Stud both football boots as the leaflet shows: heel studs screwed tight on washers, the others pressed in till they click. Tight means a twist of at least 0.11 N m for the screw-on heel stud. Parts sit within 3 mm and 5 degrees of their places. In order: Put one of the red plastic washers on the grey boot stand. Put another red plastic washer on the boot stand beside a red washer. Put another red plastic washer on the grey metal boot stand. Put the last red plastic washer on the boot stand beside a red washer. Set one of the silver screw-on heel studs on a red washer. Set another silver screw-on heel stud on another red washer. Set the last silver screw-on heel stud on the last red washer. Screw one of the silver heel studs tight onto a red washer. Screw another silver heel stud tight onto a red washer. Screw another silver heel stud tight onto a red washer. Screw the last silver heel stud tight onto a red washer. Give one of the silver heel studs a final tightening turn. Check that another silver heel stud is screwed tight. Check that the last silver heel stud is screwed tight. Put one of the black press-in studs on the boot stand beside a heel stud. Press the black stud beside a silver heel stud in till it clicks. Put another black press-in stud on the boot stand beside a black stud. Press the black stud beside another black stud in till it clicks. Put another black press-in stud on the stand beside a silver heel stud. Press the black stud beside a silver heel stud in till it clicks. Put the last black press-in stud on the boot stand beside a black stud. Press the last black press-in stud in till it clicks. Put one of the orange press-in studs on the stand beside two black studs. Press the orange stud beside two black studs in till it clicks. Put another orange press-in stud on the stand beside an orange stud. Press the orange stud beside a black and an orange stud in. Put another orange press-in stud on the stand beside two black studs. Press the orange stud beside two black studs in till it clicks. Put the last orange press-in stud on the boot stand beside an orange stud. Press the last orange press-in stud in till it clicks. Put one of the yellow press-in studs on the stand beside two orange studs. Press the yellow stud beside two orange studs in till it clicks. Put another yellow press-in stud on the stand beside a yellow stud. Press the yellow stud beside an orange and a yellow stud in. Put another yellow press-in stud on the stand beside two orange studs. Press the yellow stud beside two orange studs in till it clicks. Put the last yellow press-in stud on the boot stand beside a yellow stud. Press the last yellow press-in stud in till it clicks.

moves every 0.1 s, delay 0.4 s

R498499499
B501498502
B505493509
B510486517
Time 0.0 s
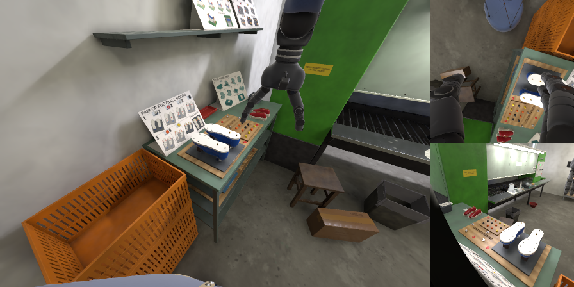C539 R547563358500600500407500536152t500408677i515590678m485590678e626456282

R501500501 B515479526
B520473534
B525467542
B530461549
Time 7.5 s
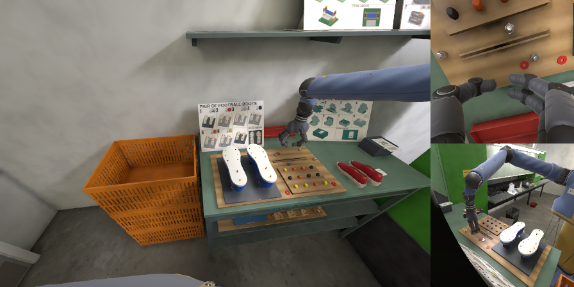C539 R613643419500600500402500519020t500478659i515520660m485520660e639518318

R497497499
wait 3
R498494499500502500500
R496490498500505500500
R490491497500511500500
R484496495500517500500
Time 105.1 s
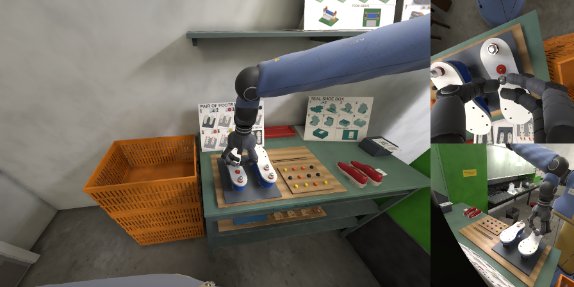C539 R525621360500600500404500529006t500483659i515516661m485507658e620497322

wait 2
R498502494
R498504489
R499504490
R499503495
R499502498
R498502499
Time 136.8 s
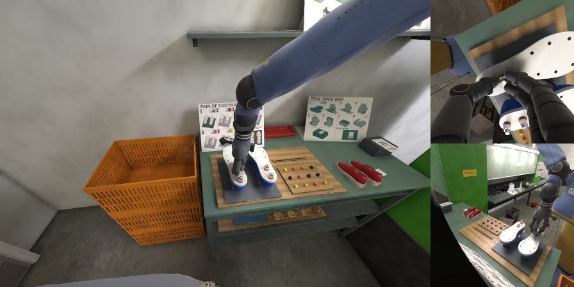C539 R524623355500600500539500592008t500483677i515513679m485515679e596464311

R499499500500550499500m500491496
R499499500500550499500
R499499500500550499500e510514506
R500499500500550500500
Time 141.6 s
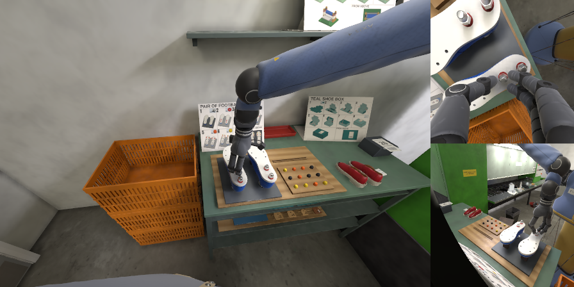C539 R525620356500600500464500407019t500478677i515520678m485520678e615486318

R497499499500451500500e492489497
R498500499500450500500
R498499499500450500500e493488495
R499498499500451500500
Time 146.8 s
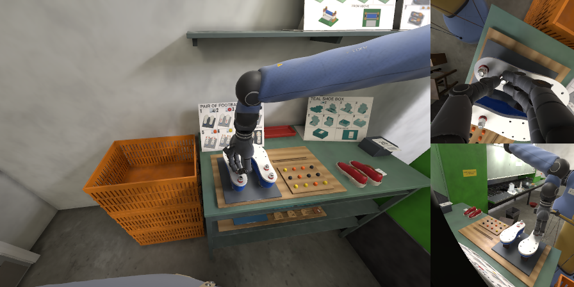C539 R525622355500600500459500591003t500485676i515508676m485513678e622502323

Rt500503499i500504502m500495498
Rt500501500i500501501m500499500
Rt500499500i500501500m500501500
R499501500t500497500i500503500m500503500
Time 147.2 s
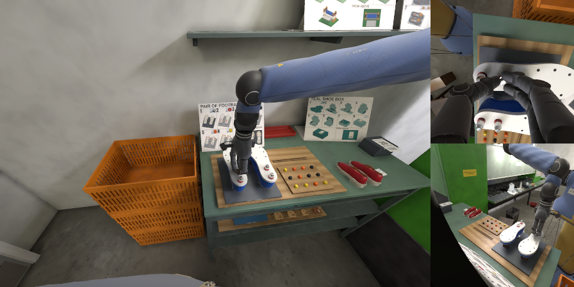C539 R525622355499600500482500598002t500485676i515507676m485513678e623504323

Rt500496500i500504500m500504500
Rt500495500i500507501m500506500
R499501499t500494500i500513503m500506500
Rt500497500i500517504m500504500
Ri500519505m500501500
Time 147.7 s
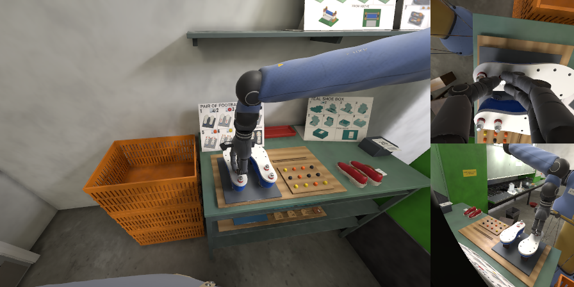C539 R525622355499600500482500598005t500483676i515507675m485515678e623504323

Ri500509502
Rt500499501i500500501
R498498499i500496500
R499497499500498499500
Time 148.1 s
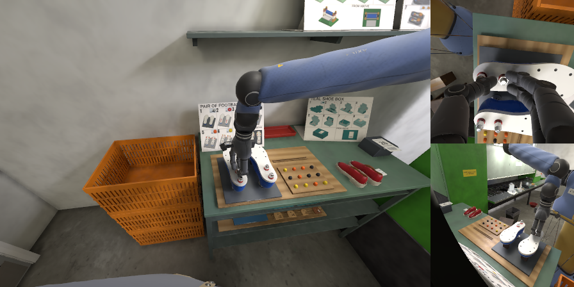C539 R525623355499600500482500598019t500479676i515519677m485521678e623504323

R499496499500495499500t500499501
R498495500500489500500
R499494500500473500500
R500492500500459500500e500487494
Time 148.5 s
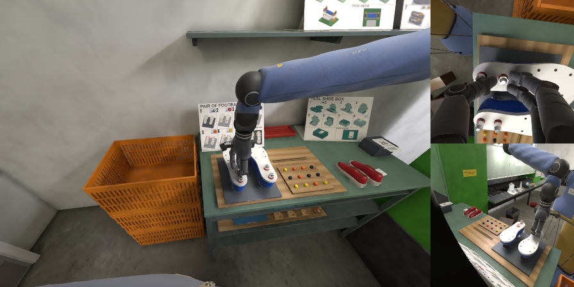C539 R525623355500600500482500598020t500478676i515522678m485521678e623504323

R499489499500452500500t500501499e498483493
R499487498500451500500e499483492
R500491495500450500500e500486492
R501495490500450500500e502488492
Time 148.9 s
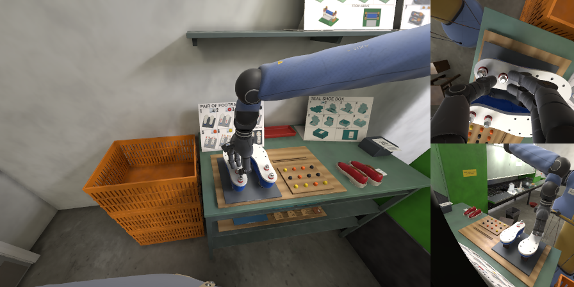C539 R525621355500600500454500589021t500477677i515521678m485520678e623502323

R501497485500449500500e503490492
R501498482500449500500e503490492
R502499482500449500500e503491492
R501499484500449500500e502492493
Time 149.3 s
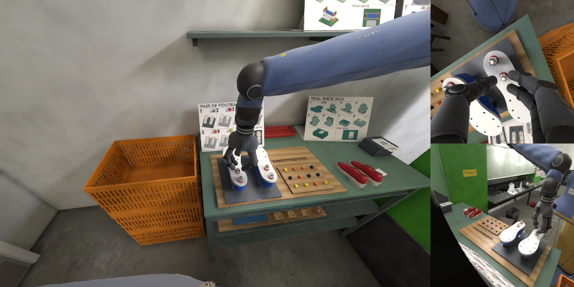C539 R525617354500600500406500535020t500478676i515521678m485520678e622494319

R500499488500450499500e500493495
R499499493500451500500e499493496
R498499497499451500500e498493497
R498499499499451500500
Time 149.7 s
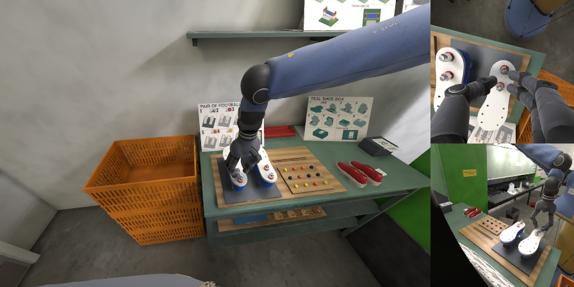C539 R526617347500600500408500461020t500478676i515521678m485520678e622489316

R498499500500451500500
R498499500501451500500e496492497
R498499499500451500500
R497499499500451500500e495492497
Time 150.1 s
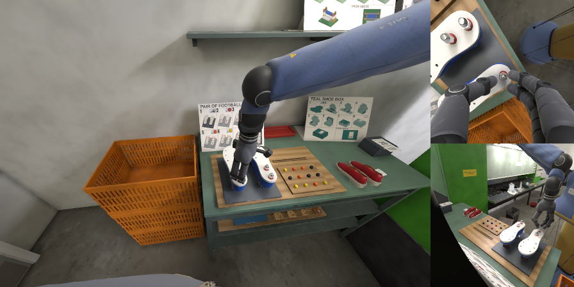C539 R527617344500600500458500409020t500478676i515521678m485520678e621485314

R497499499500452500500
R498498499500452500500
R498499498500451500500e496492496
R498499498500451500500
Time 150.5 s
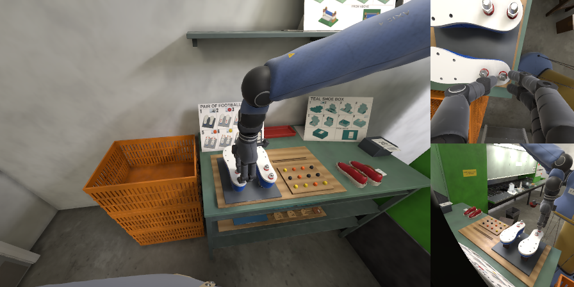C539 R526617344500600500530500404020t500478676i515521678m485520678e619482313

R498499498501451500500
R498499499500451500500e497492496
R499499499500452500500
R499499499500452500500e496492496
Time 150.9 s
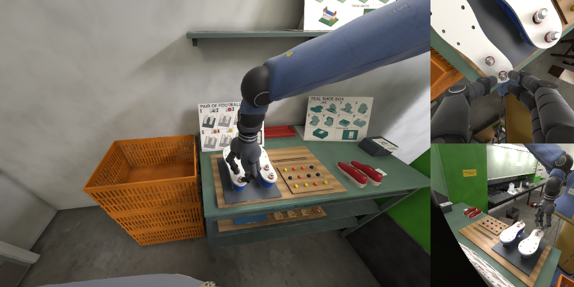C539 R526617344500600500586500448020t500478676i515521678m485520678e616478312

R499499498500451500500
R499499498500451500500
R499499498500451500500e496492496
R500499499500451500500
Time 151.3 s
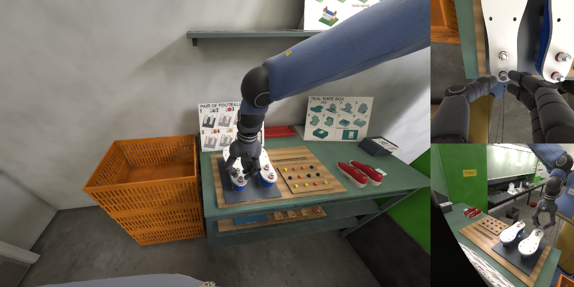C539 R526617343500600500598500518020t500478676i515521678m485520678e614474310

R499498499500454500500
R499499499500470500500e498496497
R500499499500488500500
hold
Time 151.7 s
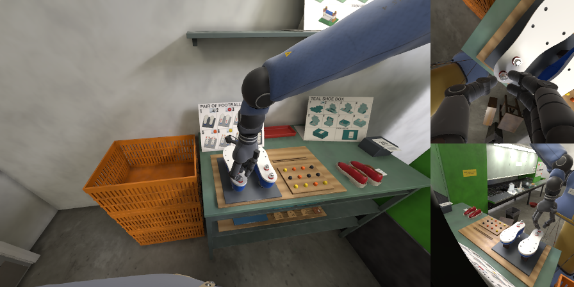C539 R526617343500600500561500579020t500478676i515521678m485520678e611470308

hold
hold
R498499500
hold
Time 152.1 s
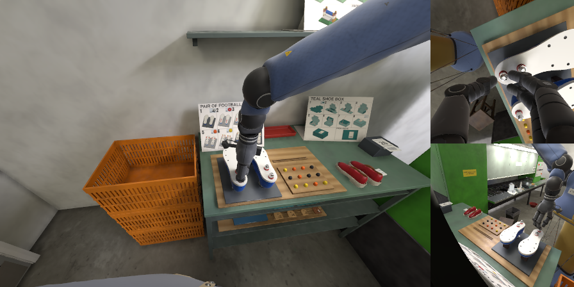C539 R526617343500600500529500596020t500478676i515521678m485520678e610468307

R498500500
hold
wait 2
R498507500500498500500
R497514500500495500500t500503500i500496500m500496500
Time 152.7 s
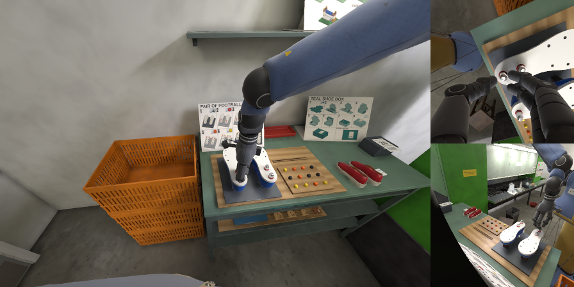C539 R526617343500600500529500596020t500478676i515521678m485520678e610468307

R498514499500495500500t500502500i500498500m500499500
R499509499500496499500t500505499i500495499m500496499
R499504499t500504500i500494499m500495500
R498500499500501500500i500495500
R498499499500508500500t500498500i500496500m500501500
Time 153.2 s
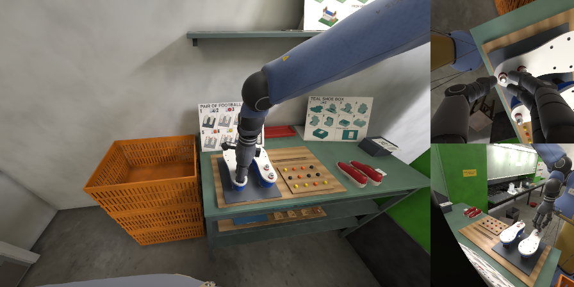C539 R526620343499600500526500597019t500479676i515520678m485520678e609470310

R499500500500516500500t500498500i500496500
R498500500500530500500i500495500e505506503
R498499500501542500500m500501500
R497499500501547500500i500496500
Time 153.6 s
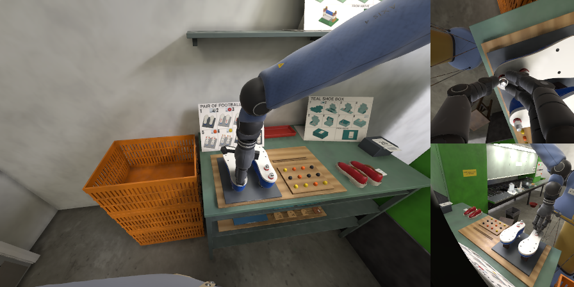C539 R526623343500600500523500597011t500483676i515514678m485517678e608471311

R498499500500547500500t500504499i500498499m500497500e507510504
R499499500500548500500t500509497i500495497m500493498
R499499499500548500500t500513495i500492496m500489496
R499499499500548500500e507510503
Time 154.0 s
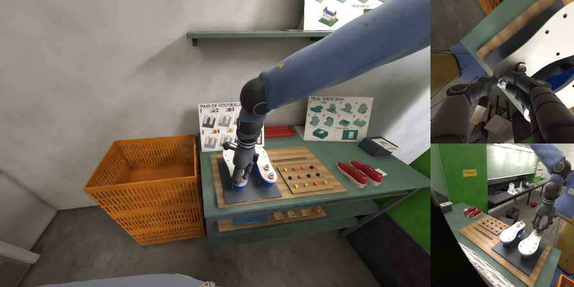C539 R526623343500600500561500579011t500481676i515510678m485518678e610474312

R499499499500549500500t500510496i500492497
R499499499500550499500i500494498
R499499499500550500500i500496498e507510503
R499499499500550500500t500510496i500501500m500489496
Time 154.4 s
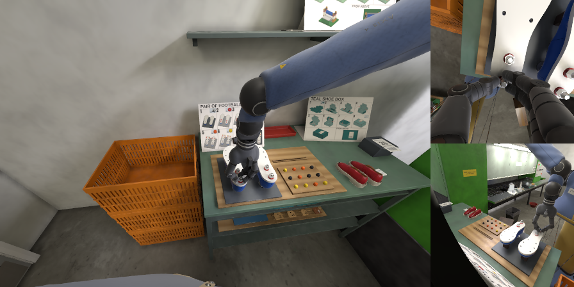C539 R525623344500600500598500521006t500484675i515507677m485517678e613478314

R499499498500550500500
R499499498499550500500e506512504
R498499498499549500500
R498499498500548500500e505510503
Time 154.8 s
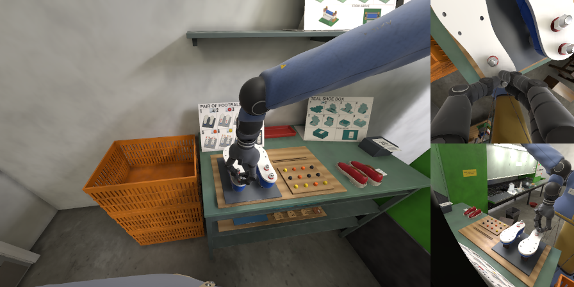C539 R526623344500600500586500450002t500485675i515501675m485517677e615481315

R498499497500548500500i500503502
R497499497500548500500
R497499498500548500500e506510503
R496499498500548500500
